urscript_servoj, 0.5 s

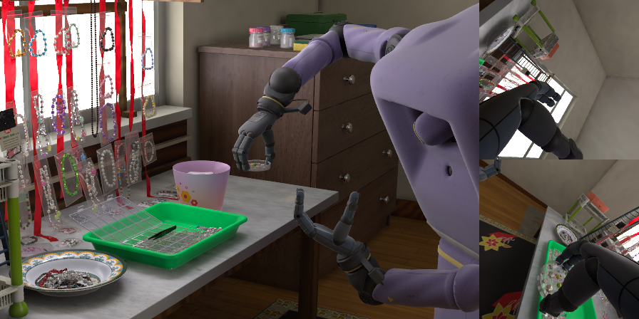R joints 21 94 -12 133 61 -40 32, 531 -341 619, 0 2 -100, 92 38 1, 60, tips 17 2 106, 26 78 107, 7 78 107. L joints 43 14 -69 81 45 78 138, 518 48 643, 0 0 100, -94 34 0, 83, tips 17 9 105, 26 -90 107, 7 -90 107. Torso joints 20. Camera 1070 1348 1043, -28 -93 -23, -96 28 2
servoj([0.3643, 1.6321, -0.2051, 2.3138, 1.0654, -0.6999, 0.5658]) # right
rq_move(69) # right
set_thumb([0.017, 0.002, 0.106]) # right
set_index([0.026, 0.078, 0.107]) # right
set_middle([0.007, 0.078, 0.107]) # right
servoj([0.7435, 0.2406, -1.2091, 1.4100, 0.7848, 1.3625, 2.4000]) # left
rq_move(0) # left
set_thumb([0.017, 0.009, 0.105]) # left
set_index([0.026, -0.090, 0.107]) # left
set_middle([0.007, -0.090, 0.107]) # left
set_torso([0.020])

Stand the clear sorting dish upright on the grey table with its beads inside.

servoj([0.6827, 1.8925, -0.8759, 2.2596, 0.6283, -0.3509, 1.0936]) # right
rq_move(114) # right
set_thumb([0.017, 0.012, 0.106]) # right
set_index([0.026, 0.070, 0.107]) # right
set_middle([0.007, 0.074, 0.107]) # right
servoj([0.7434, 0.2400, -1.2095, 1.4092, 0.7851, 1.3628, 2.4002]) # left
set_middle([0.007, -0.091, 0.107]) # left
